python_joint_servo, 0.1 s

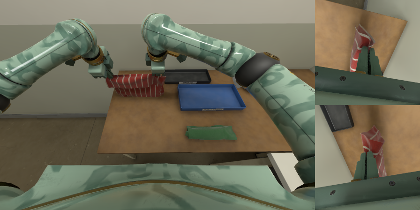R joints 86 10 -75 92 103 -124 28, 525 -3 211, 33 -2 -95, -95 -1 -33, 1. L joints 76 46 -64 111 102 -117 6, 522 223 199, 32 1 -95, 95 0 32, 2. Torso joints 323. Base. Head 0 58. Camera 141 0 545, 53 0 -85, 0 -100 0
right.servo_j([1.502, 0.182, -1.306, 1.609, 1.799, -2.167, 0.492])
right.gripper.move(0.001)
left.servo_j([1.323, 0.810, -1.109, 1.939, 1.786, -2.041, 0.110])
left.gripper.move(0.002)
torso.move(0.323)
base.move(0.000, 0.000, 0.000)
head.move(0.002, 1.012)

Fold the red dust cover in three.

right.servo_j([1.454, 0.178, -1.295, 1.575, 1.687, -2.119, 0.418])
left.servo_j([1.272, 0.788, -1.091, 1.895, 1.677, -1.979, 0.043])
left.gripper.move(0.004)
head.move(0.003, 1.012)
